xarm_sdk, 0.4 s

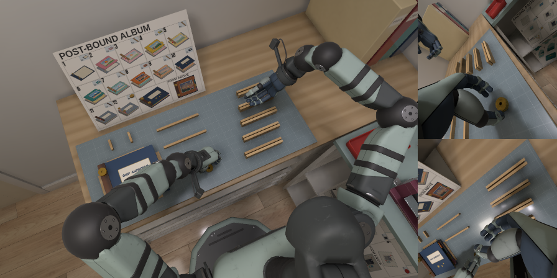R 508 -174 187, -2 96 -28, 16 -27 -95, 17, tips 13 24 104, 17 54 105, 3 54 105, -11 55 102. L 387 10 61, -1 1 -100, -29 96 1, 38, tips 13 -14 104, 20 -65 105, 5 -65 105, -9 -34 55. Base. Camera 154 119 952, 33 -15 -93, -40 -92 1
right.set_servo_cartesian([508.0, -173.6, 187.4, -106.5, -8.5, 3.4])
right.set_gripper_position(184)
right.move_thumb(12.8, 24.0, 104.1)
right.move_index(17.4, 54.0, 105.5)
right.move_middle(3.2, 54.1, 105.4)
right.move_ring(-10.7, 54.9, 101.7)
left.set_servo_cartesian([387.4, 10.1, 61.0, 179.5, -0.5, -163.1])
left.set_gripper_position(406)
left.move_thumb(12.6, -13.7, 104.4)
left.move_index(20.1, -64.9, 105.0)
left.move_middle(5.1, -64.7, 105.1)
left.move_ring(-8.7, -33.7, 55.4)
base.move(0.0, 0.0, 0.0)

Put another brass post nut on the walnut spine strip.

right.set_servo_cartesian([507.6, -173.2, 187.7, -106.5, -8.5, 3.4])
right.move_thumb(13.0, 24.1, 104.2)
right.move_index(18.1, 54.8, 105.2)
right.move_middle(3.2, 53.7, 105.4)
right.move_ring(-10.8, 55.0, 101.7)
left.set_servo_cartesian([387.5, 10.1, 54.3, 179.7, -0.6, -163.0])
left.set_gripper_position(408)
left.move_thumb(13.2, -13.9, 104.3)
left.move_middle(5.2, -65.2, 105.2)
left.move_ring(-8.7, -33.7, 55.5)
base.move(0.0, 0.1, 0.0)
